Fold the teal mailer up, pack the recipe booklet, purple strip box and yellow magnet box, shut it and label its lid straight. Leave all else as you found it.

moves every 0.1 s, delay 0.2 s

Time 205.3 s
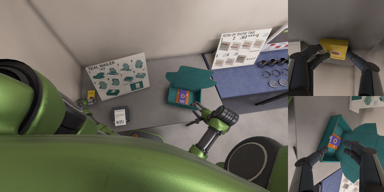C567 R583684305469571563468429563039t500471645i512527647m488527646e543650215 L391724336514577562401510509046t500533645i512461647m488478645e465651250

Lt500503500i500496500m500495500
Lt500508500i500492500m500487501
Lt500515501i500485500m500476502
Li500490500m500478502
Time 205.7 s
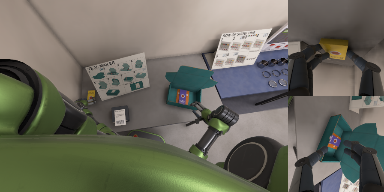C567 R583684305469571563468429563039t500471645i512527647m488527646e543650215 L391724336514577562401510509052t500536645i512459647m488476645e465651250

Li500496500m500484501
Lt500506500i500502500
Lt500505500
hold
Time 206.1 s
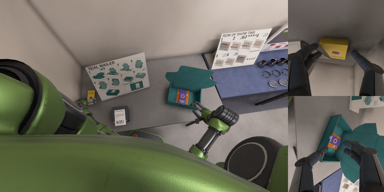C567 R583684305469571563468429563039t500471645i512527647m488527646e543650215 L391724336513577562401510509082t500549646i512447647m488453647e465651250

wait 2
L500497499
L500490499t500502499
L500486501495499500500t500500499
L501487504487498501500t500498500
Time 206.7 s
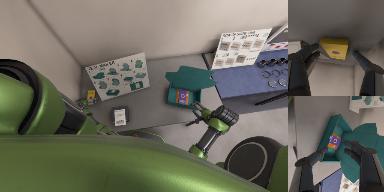C567 R583684305469571563468429563039t500471645i512527647m488527646e543650215 L391723336513577562401510509086t500553646i512449647m488450647e465651250

L501491507479496503500
L500494509474495504500
L500496509472494505500t500499500
L499496510471494505500
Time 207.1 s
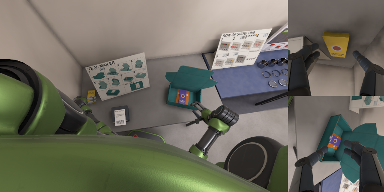C567 R583684305469571563468429563039t500471645i512527647m488527646e543650215 L391720337511584552401510506085t500552645i512449647m488450647e463651249

L500497510470494505500
L500497510471494504500
L501497507477495503500
L501498504486497502500
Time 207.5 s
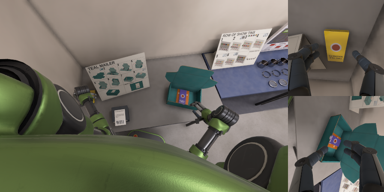C567 R583684305469571563468429563039t500471645i512527647m488527646e544650215 L391719340503598521400504496084t500551645i512449647m488450647e454653257

hold
hold
hold
hold
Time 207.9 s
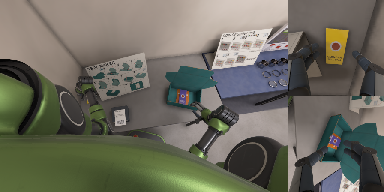C567 R583684305469571563468430564039t500471645i512527647m488527646e544650214 L391719341500600500400500491084t500551645i512449647m488450647e448653266

L500506500t500491500i500508500m500508500
L500512501t500488500i500511500m500511500
L500516501t500488500i500511500m500511500
L500515501t500488500i500512500m500512500
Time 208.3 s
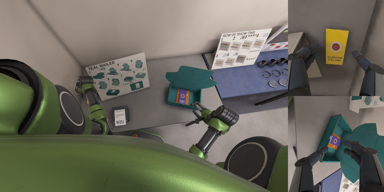C567 R583684305469571563468429563039t500471645i512527647m488527646e543650215 L391719341500600500400500491082t500550645i512451647m488451647e448653267

L500510501t500489500i500512500m500511500
Lt500497500i500502500m500502500
Lt500493499i500504499m500505499
Lt500487497i500508498m500509498
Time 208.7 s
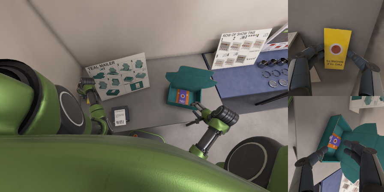C567 R583684305469571563468429563039t500471645i512527647m488527646e544650215 L391724342500600500400500491055t500536646i512464647m488464647e448652268

Lt500485497i500511498m500512498
Lt500483496i500513498m500513498
Lm500514498
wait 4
L501487499501500500500
L500473499504500499500
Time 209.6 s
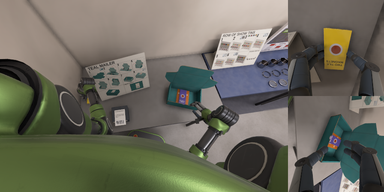C567 R583684305469571563468429563039t500471645i512527647m488527646e544650215 L391725342500600500400500491053t500534645i512465647m488465647e447652268

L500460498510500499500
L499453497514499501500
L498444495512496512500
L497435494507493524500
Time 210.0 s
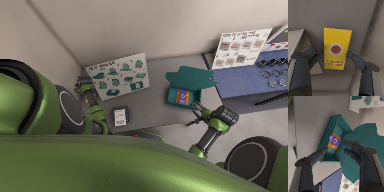C567 R583684305469571563468430564039t500471645i512527647m488527646e544650214 L391715342501600507400501491053t500534645i512464647m488465647e449653265

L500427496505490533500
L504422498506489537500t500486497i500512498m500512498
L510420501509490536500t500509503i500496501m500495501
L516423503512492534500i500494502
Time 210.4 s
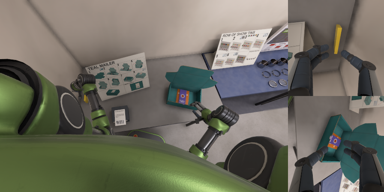C567 R583684305469571563468429563039t500471645i512527647m488527646e543650215 L390692341472595515405475482027t500520642i512476645m488477645e453653257

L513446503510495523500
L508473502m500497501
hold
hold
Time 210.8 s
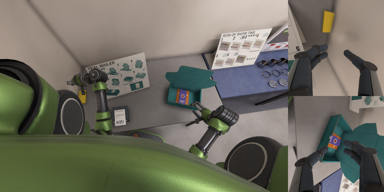C567 R583684305469571563468429563039t500471645i512527647m488527646e543650215 L393668342439576522422446469041t500529645i512471647m488471646e453652252

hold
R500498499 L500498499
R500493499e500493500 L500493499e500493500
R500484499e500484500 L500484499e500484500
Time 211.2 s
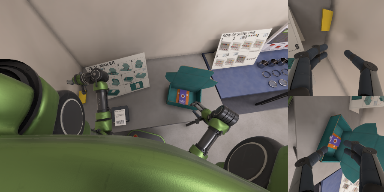C567 R583684305469571563468429563039t500471645i512527647m488527646e543650215 L394668342438575522422445468042t500530645i512471647m488471647e453652252

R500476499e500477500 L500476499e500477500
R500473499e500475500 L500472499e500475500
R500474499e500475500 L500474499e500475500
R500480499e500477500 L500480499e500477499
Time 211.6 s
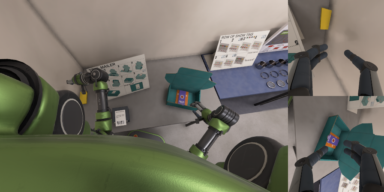C567 R583683305469571563468429563039t500471645i512527647m488527646e543651215 L394667342438575522422445468042t500530645i512471647m488471647e453654252

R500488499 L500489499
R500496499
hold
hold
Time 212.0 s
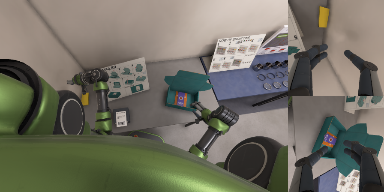C567 R583684305469571563468429563039t500471645i512527647m488527646e543650215 L394668342438575522422445468042t500530645i512471647m488471647e453653252

hold
L498484498496502505500t500505500i500495500m500495500
L496468497492505510500t500514500i500486500m500487500
L495451498488507515500t500521500i500479500m500479500
L496444500488507517500t500526500i500474500m500474500
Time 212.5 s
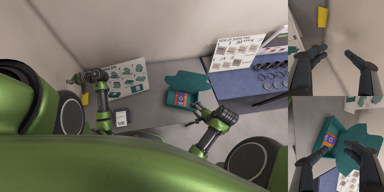C567 R583684305469571563468429563039t500471645i512527647m488527646e543650215 L393665342436574521424442471046t500532645i512469647m488469647e453652252

L498448504491506515500t500525500i500472499m500472499
L500458508495505511500t500523501i500478500m500478500
L502468514499504507500i500486500m500486500
L504474519503504504500t500510499i500491499m500491499
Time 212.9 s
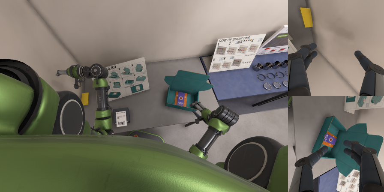C567 R583684305469571563468429563039t500471645i512527647m488527646e543650215 L392647343425564517434427485106t500562646i512439647m488439647e452653254

L507477532510504500500t500504499
L510479545517505495500i500497500m500497500
L515482559525506488500
L518487567530505482500
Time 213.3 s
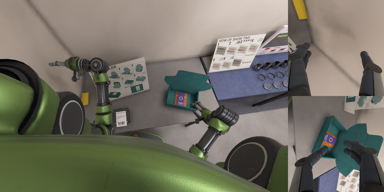C567 R583684305469571563468429563039t500471645i512527647m488527646e543650215 L393637352424560525436425484126t500574646i512427646m488427646e451653261

L519490568534504475500
L517493562534501471500
L513496549530499470500
L508498535524498472500
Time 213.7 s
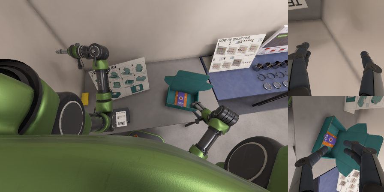C567 R583684305469571563468429564039t500471645i512527647m488527646e543650214 L400633375440562551420451465126t500575646i512425647m488426647e451651277

L504501521517498477500
L500503510512497480500
L494511500509495478500
L488520493508492474500
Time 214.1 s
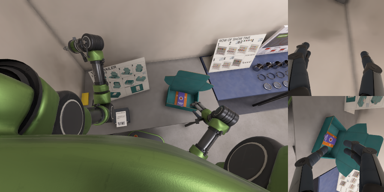C567 R583684305469571563468429563039t500471645i512527647m488527646e543649214 L403633388458561567412491454126t500575646i512426647m488426647e449649287

L480536482503489472500
L474549472497487472500
L471559466492487475500
L471564466490486479500
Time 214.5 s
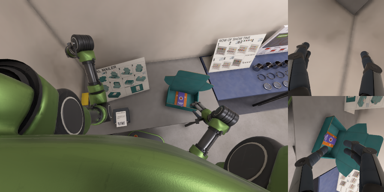C567 R583684305469571563469429563039t500471645i512527647m488527646e543649214 L398642385471567568419521445126t500575646i512426647m488426647e446649287

L473567470489485482500
L474568473488484484500
L475570475487482485500
L476570475487480487500
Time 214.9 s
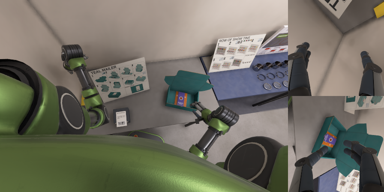C567 R583684305469571563468429563039t500471645i512527647m488527646e544650215 L389666374480581555437533429126t500575646i512426647m488426647e442650283

L478570474487479488500
L481570472487478489500
L483570469486476491500
L486568466485475492500
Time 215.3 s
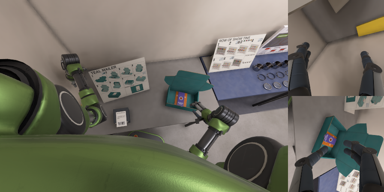C567 R583684305469571563468429563039t500471645i512527647m488527646e544650214 L380691365483591537462529412126t500575646i512426647m488426647e438649285

L490564462484475493500
L493559459484475495500
L496549461485478496500
L498539467488483497500
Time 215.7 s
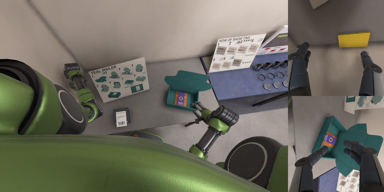C567 R583684305469571563468429563039t500471645i512527647m488527646e544649214 L376716353484598515493514401126t500575646i512426647m488426647e433646290

L499522479492489498500
L500510490
hold
hold
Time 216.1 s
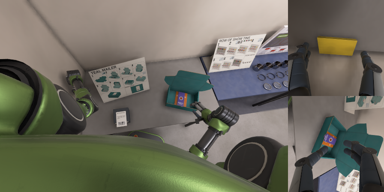C567 R583684305469571563468429563039t500471645i512527647m488527646e544649214 L375729342486599498513500401126t500575646i512426647m488426647e427643295

hold
L501506499
L501513499
L501518499
L501518499
